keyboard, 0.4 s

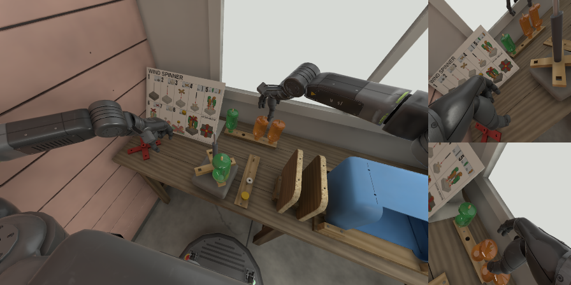R 212 421 506, 0 100 0, -14 0 99, 70, tips 15 4 124, 23 89 125, 7 89 125, -10 40 66, -21 39 59. L -194 444 359, -1 100 0, -51 0 -86, 35, tips 15 -12 124, 15 -81 125, 6 -44 74, -10 -40 66, -22 -39 59. Base. Head 16 48. Camera 1366, -1 78 63, 100 1 0

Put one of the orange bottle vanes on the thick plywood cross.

R> f1
